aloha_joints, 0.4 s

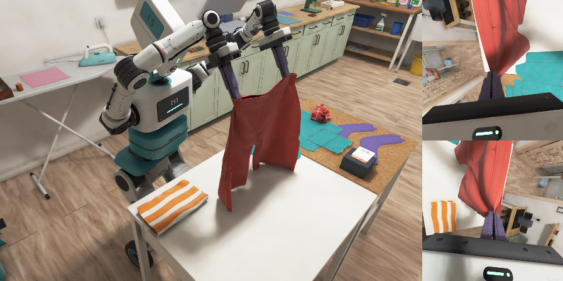R joints 146 9 -94 71 -71 102 -20, 467 -41 634, 53 -10 -84, 83 -14 54, 3. L joints 140 42 -93 77 106 -99 -62, 520 254 633, 53 -9 -84, -83 15 -54, 3. Torso joints 323. Base. Camera 903 -832 1099, -45 67 -59, 82 58 3
[2.451, 0.727, -1.629, 1.337, 1.845, -1.721, -1.089, 0.02, 2.542, 0.163, -1.633, 1.246, -1.238, 1.787, -0.341, 0.02, 0.323, 0.000, 0.000, 0.000]

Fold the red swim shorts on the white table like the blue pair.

[2.422, 0.667, -1.590, 1.238, 1.727, -1.559, -1.131, 0.02, 2.556, 0.142, -1.678, 1.158, -1.411, 1.691, -0.448, 0.02, 0.323, 0.000, 0.000, 0.000]
